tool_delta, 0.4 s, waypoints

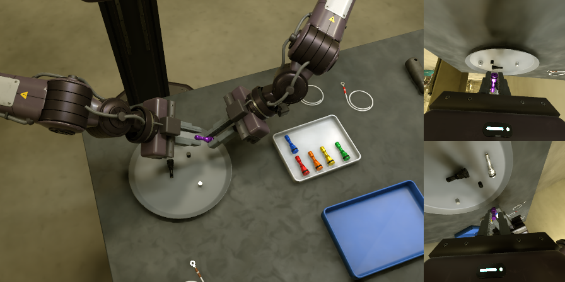R -29 726 412, 70 68 22, 1 -32 95, 17. L 10 756 423, -73 64 -25, 32 0 -95, 15. Base. Camera 824, 1 88 48, 100 -1 0

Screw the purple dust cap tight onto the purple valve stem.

R499500500501501391500 L500500500500500500485 B500500500
